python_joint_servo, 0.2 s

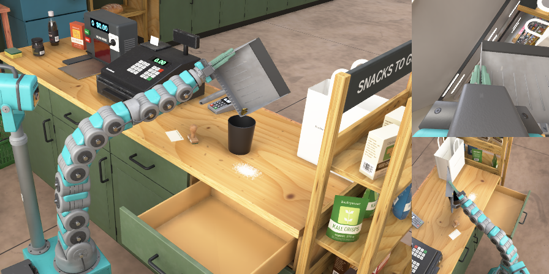R joints 7 2 2 18 6 -6 57, 678 -128 601, 85 -18 49, 37 -45 -81, 3. Torso joints 214. Camera -391 -1344 1181, 54 67 -50, 80 -60 4
arm.servo_j([0.120, 0.034, 0.040, 0.316, 0.112, -0.106, 0.986])
arm.gripper.move(0.003)
torso.move(0.214)

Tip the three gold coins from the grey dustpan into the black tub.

arm.servo_j([0.141, 0.022, 0.038, 0.343, 0.110, -0.152, 1.059])
arm.gripper.move(0.000)
